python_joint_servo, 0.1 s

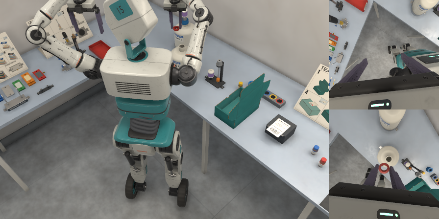R joints 122 11 -111 57 -57 96 -138, 548 -99 377, 0 0 -100, 0 -100 0, 41. L joints 16 136 33 103 -27 115 -144, 223 299 547, 0 0 -100, 0 -100 0, 128. Torso joints 391. Base. Camera -1013 -419 1413, 64 19 -75, 19 -98 -8
right.servo_j([2.123, 0.200, -1.930, 0.994, -0.992, 1.684, -2.413])
right.gripper.move(0.041)
left.servo_j([0.274, 2.375, 0.577, 1.792, -0.473, 2.009, -2.508])
left.gripper.move(0.128)
torso.move(0.391)
base.move(0.000, 0.000, 0.000)

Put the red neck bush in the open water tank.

right.servo_j([2.109, 0.219, -1.934, 1.024, -1.003, 1.660, -2.407])
right.gripper.move(0.001)
left.servo_j([0.271, 2.377, 0.578, 1.791, -0.472, 2.008, -2.509])
